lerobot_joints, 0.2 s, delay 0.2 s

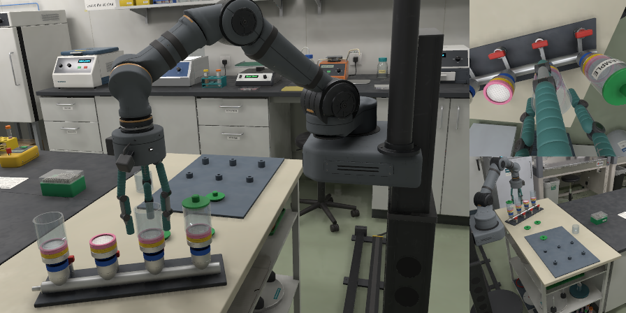R joints -78 38 43 78 -19 69 56, 427 439 151, 0 1 -100, -58 -82 0, 69. Torso joints 771. Base. Camera -38 1190 564, 32 -90 -31, -95 -32 -6
{"j1.pos": -77.9, "j2.pos": 37.5, "j3.pos": 42.6, "j4.pos": 78.3, "j5.pos": -18.8, "j6.pos": 69.1, "j7.pos": 56.4, "grip.pos": 54, "t1.pos": 770.7, "forward.pos": 0.0, "left.pos": 0.0, "turn_left.pos": 0.0}

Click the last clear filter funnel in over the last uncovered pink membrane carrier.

{"j1.pos": -76.6, "j2.pos": 35.8, "j3.pos": 40.1, "j4.pos": 77.0, "j5.pos": -20.3, "j6.pos": 73.7, "j7.pos": 55.2, "grip.pos": 53, "t1.pos": 770.7, "forward.pos": 0.0, "left.pos": 0.0, "turn_left.pos": 0.0}
